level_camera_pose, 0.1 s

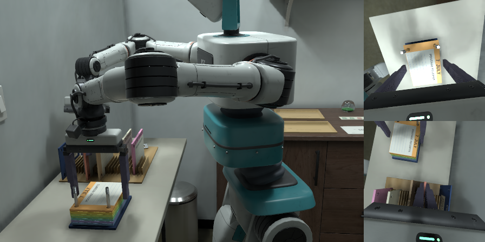R -302 411 1066, -4 94 -34, -99 0 11, 5. L -223 448 869, 1 100 0, -99 1 12, 122. Base. Camera 505, -1 29 96, 100 3 0
R424603517496594466401500511005 L444612467501600500401501512122 B500500500

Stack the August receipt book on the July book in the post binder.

R424602517496594466401500511000
